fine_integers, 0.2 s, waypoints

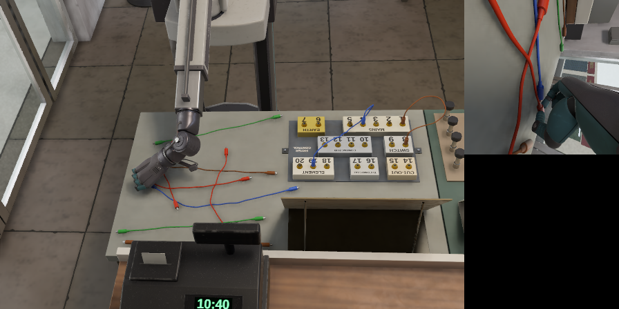R 613 -156 2, -37 -68 -64, 90 -42 -7, 0, tips 18 36 104, 19 58 104, 7 33 75, -8 29 68, -17 31 60. Base. Camera 1724 432 1484, -63 -15 -76, -13 99 -9
61348,-15559,178,21078,13951,-10480,0,1790,3625,10396,1883,5825,10393,670,3288,7477,-800,2921,6814,-1694,3066,6005,0,0,0

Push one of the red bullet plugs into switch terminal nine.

61300,-15507,192,21106,13925,-10504,23,1783,3744,10286,1882,5524,10216,662,3208,7500,-814,2923,6664,-1637,3113,6026,11,-14,0
